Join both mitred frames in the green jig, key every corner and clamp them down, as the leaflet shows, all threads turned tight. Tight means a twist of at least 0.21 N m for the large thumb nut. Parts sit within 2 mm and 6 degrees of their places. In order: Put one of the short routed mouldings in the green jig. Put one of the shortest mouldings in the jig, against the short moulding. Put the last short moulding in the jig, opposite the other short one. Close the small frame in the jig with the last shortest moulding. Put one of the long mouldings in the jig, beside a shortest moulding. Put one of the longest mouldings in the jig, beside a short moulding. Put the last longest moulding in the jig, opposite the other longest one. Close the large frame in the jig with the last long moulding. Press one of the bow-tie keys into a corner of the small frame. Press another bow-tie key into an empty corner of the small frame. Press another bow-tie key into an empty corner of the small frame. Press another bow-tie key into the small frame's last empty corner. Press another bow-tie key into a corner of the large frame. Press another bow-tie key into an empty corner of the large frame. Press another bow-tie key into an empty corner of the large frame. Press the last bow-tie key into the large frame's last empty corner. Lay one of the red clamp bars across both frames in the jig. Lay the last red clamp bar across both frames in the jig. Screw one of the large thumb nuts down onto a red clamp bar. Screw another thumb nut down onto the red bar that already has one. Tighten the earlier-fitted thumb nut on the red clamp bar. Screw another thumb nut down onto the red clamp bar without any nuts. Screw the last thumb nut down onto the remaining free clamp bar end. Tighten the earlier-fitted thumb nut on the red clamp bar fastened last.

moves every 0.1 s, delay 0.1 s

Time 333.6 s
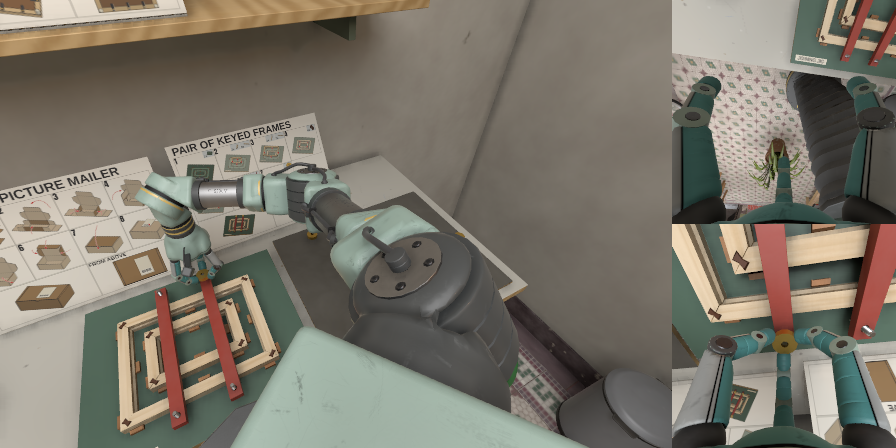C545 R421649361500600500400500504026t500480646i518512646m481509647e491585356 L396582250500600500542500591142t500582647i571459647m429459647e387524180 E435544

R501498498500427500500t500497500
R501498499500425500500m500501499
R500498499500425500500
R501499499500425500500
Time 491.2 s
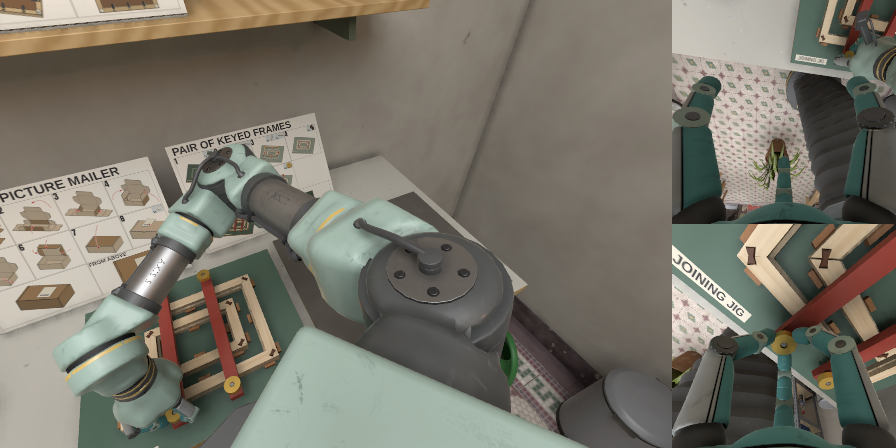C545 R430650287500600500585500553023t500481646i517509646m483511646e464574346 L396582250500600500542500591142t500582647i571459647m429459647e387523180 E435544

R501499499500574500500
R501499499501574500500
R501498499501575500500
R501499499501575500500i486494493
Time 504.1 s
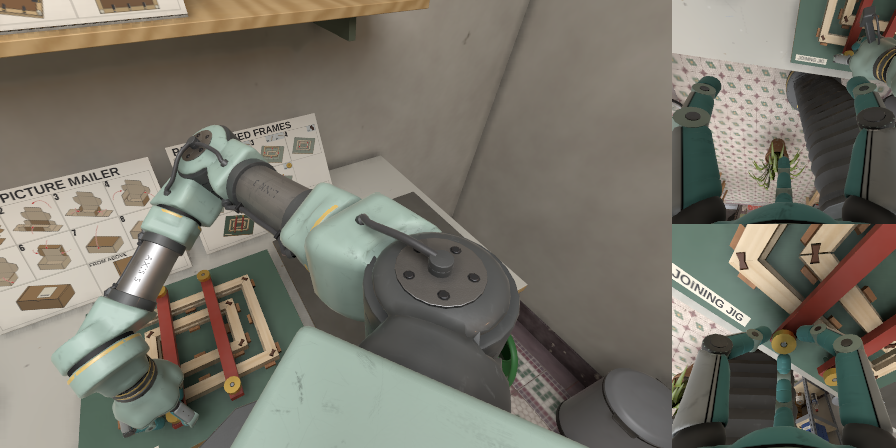C545 R430650287500600500579500562034t500475646i522512646m478512646e459562344 L396582250500600500542500591142t500582647i571459647m429459647e387524180 E435544

R501499499
R501500499
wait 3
R501499500500501500500t500504500i497498500m503498500
Rt500505500i496498500
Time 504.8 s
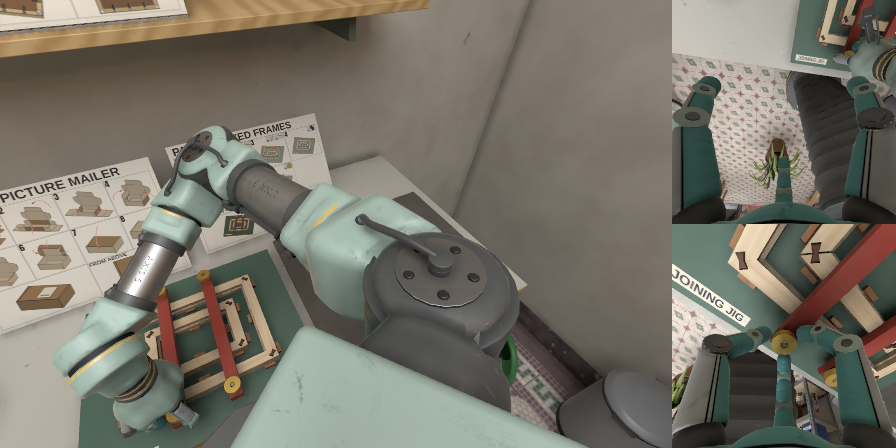C545 R430651287500600500579500562034t500475646i522512646m478512646e459562344 L396582250500600500542500591142t500582647i571459647m429459647e387524180 E435544

R501499500500502500500t500505500i496498500m504498500
R501499499500502500500t500505500i496498500m504498500
R501499499500502500500t500499500i496498500m499500500
R501499500500504500500t500501500i499500500m501499500
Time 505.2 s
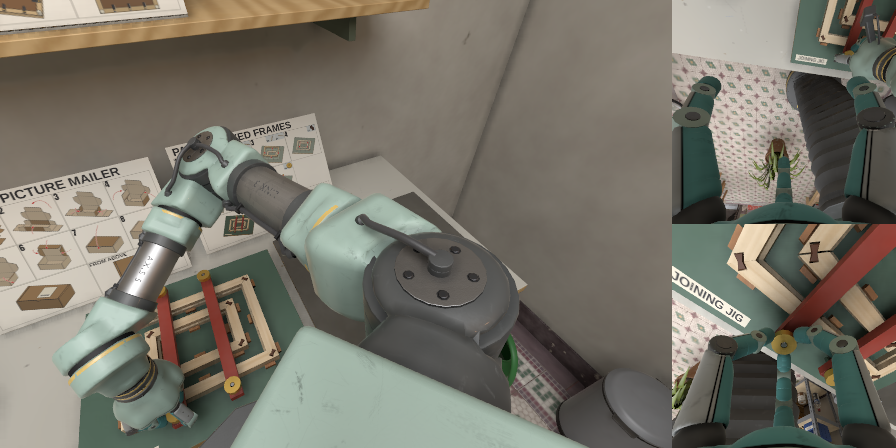C545 R430651287500600500580500560026t500480647i518510647m481511647e459563344 L396582250500600500542500591142t500582647i571459647m429459647e387524180 E435544

R501499500500516500500t500513494i485492492m515491492
R501499500500527500500t500523488i475486483m527484483
R501499499500525500500t500520490i477487485m524486485
R501498500500515501500t500522488i473486482m525484483
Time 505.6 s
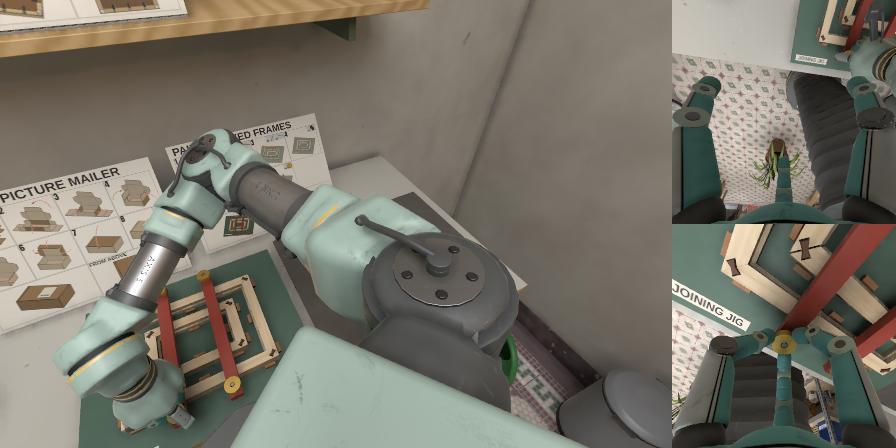C545 R430651287500600500590500543022t500481646i518508646m484511646e460565345 L396582250500600500542500591142t500582647i571459647m429459647e387524180 E435544

Rt500525486i468486479m526481481
Rt500527484i465485475m528478477
R501498501500501500500t500530481i462484471m530476473
hold
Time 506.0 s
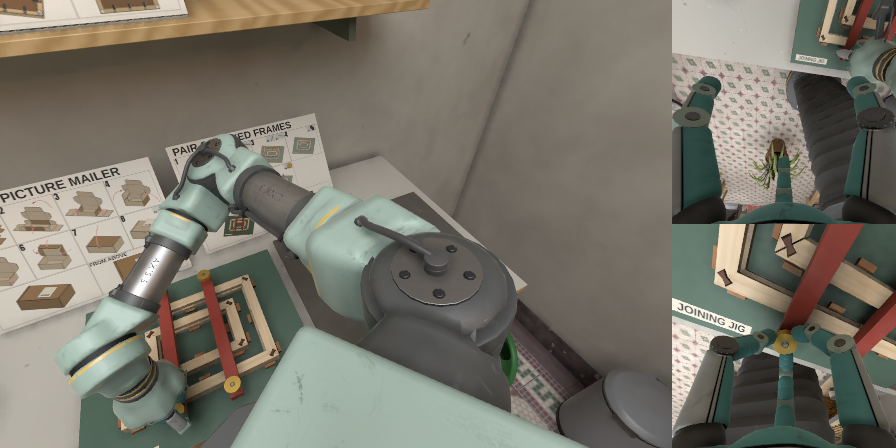C545 R430651287500600500593501536022t500482646i519507646m486511645e461566345 L396582250500600500542500591142t500582647i571459647m429459647e387524181 E435544

R501498501500510500500
R501498500500525500500i461485471m530477474
R501498500500531500500
R502498500500524500500
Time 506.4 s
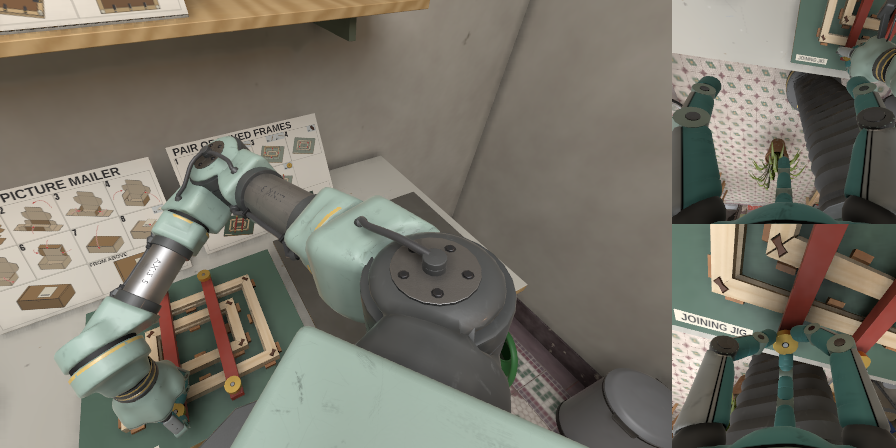C545 R430651287500600500599500516021t500483645i518504645m486513645e462568346 L396582250500600500542500591142t500582647i571459647m429459647e387524180 E435544

Rt500528483i461489472m529473473
hold
Ri461493473m528471473
hold
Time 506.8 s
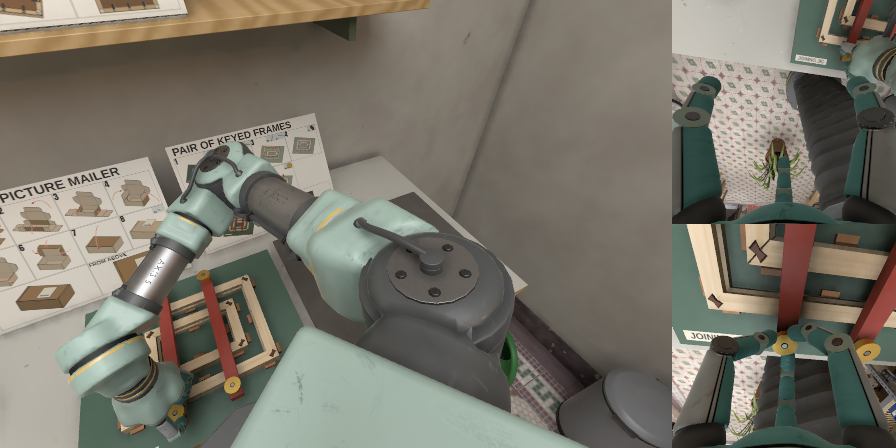C545 R430651287500600500600500506021t500483645i518503645m486514645e463569346 L396582250500600500542500591142t500582647i571459647m429459647e387524180 E435544

R502498499500502500500i460494472m527470472
R502498499500516500500
R501498499500530499500t501528483i460495472m527469472
R501498499501529499500
Rt501528483i459497473m526467472
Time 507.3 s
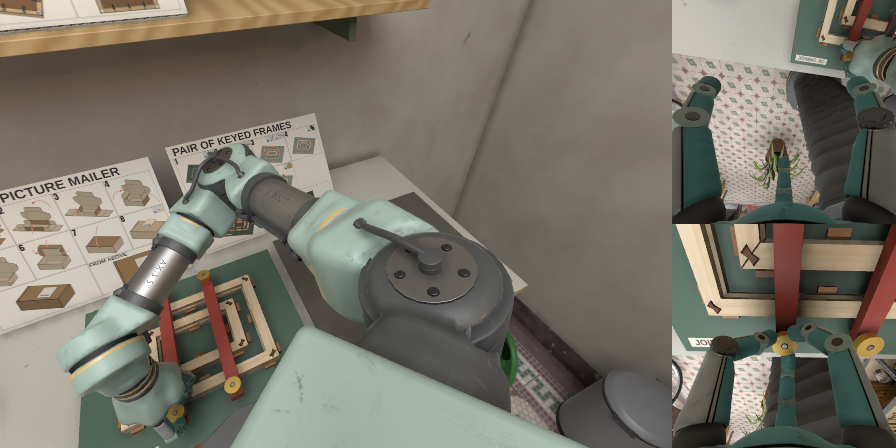C545 R430651287500600499599500486020t500483645i518502645m487515645e464572346 L396582250500600500542500591142t500582647i571459647m429459647e387524180 E435544

Rt501527483i459498473m525465472
R502497499500502500500
Rt501527483i459500473m524463471
Rt501527483i459501473
